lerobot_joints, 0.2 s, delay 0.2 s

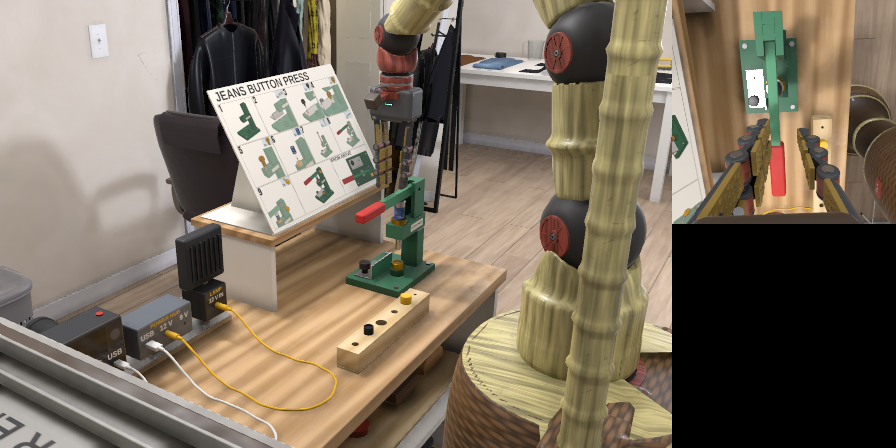R joints 33 9 20 95 0 55 56, 495 -301 251, 0 0 -100, -100 -1 0, 30. Torso joints 256. Base. Camera -166 879 668, 52 -77 -36, -83 -56 0
{"j1.pos": 33.1, "j2.pos": 9.2, "j3.pos": 20.5, "j4.pos": 94.8, "j5.pos": 0.0, "j6.pos": 54.9, "j7.pos": 56.2, "grip.pos": 23, "t1.pos": 255.7, "forward.pos": 0.0, "left.pos": 0.0, "turn_left.pos": 0.0}

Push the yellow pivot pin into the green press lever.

{"j1.pos": 33.3, "j2.pos": 0.7, "j3.pos": 24.6, "j4.pos": 106.4, "j5.pos": 0.0, "j6.pos": 48.1, "j7.pos": 56.0, "grip.pos": 27, "t1.pos": 255.7, "forward.pos": 0.0, "left.pos": 0.0, "turn_left.pos": 0.0}
